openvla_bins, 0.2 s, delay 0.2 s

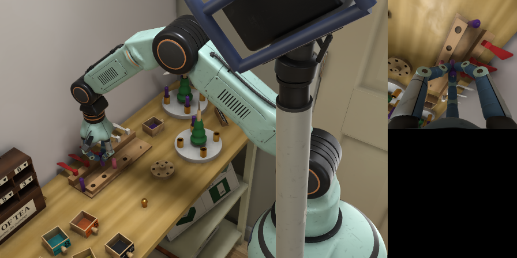R -277 80 1358, -1 76 66, -79 -41 46, 6, tips 0 -10 146, 11 6 146, -10 6 146. Base. Camera 1815, 1 -76 -65

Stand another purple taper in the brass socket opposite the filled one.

158 112 123 128 143 141 30 128 128 128 128 128 128 128 128 128 128 128 128
